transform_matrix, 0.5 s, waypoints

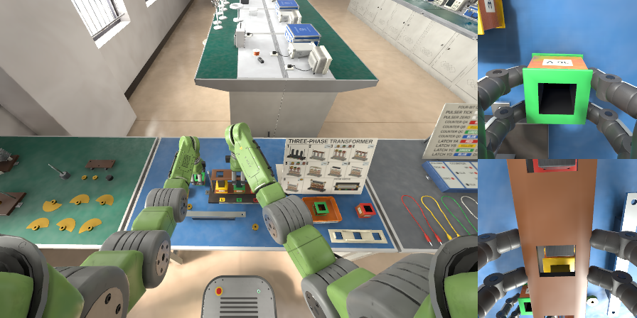R 548 0 987, -1 -1 -100, -100 2 1, 52, tips 18 -35 139, 18 33 134, -18 33 134, -18 -34 135. L 618 209 861, 0 0 -100, 100 -1 0, 45, tips 18 30 146, 18 -31 146, -18 -31 146, -18 30 146. Base. Head 0 52. Camera 111 1 1675, 61 0 -79, 0 -100 0
right matrix: -0.024 -1.000 -0.009 0.548 -1.000 0.024 -0.008 0.000 0.008 0.008 -1.000 0.987; gripper: 0.052; thumb: 0.018 -0.035 0.139; index: 0.018 0.033 0.134; middle: -0.018 0.033 0.134; ring: -0.018 -0.034 0.135
left matrix: 0.007 1.000 0.002 0.618 1.000 -0.007 0.002 0.209 0.002 0.002 -1.000 0.861; gripper: 0.045; thumb: 0.018 0.030 0.146; index: 0.018 -0.031 0.146; middle: -0.018 -0.031 0.146; ring: -0.018 0.030 0.146
base: 0.000 0.000 0.000
head: 0.000 0.909

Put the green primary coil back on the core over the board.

right matrix: -0.031 -1.000 -0.001 0.548 -1.000 0.031 -0.002 -0.001 0.002 0.001 -1.000 0.972; gripper: 0.037; thumb: 0.018 -0.030 0.138; index: 0.018 0.025 0.132; middle: -0.018 0.026 0.132; ring: -0.018 -0.025 0.133
left matrix: 0.007 1.000 0.002 0.618 1.000 -0.007 0.001 0.209 0.001 0.002 -1.000 0.861; gripper: 0.030; thumb: 0.018 0.009 0.140; index: 0.018 -0.002 0.136; middle: -0.018 -0.001 0.136; ring: -0.018 0.000 0.136
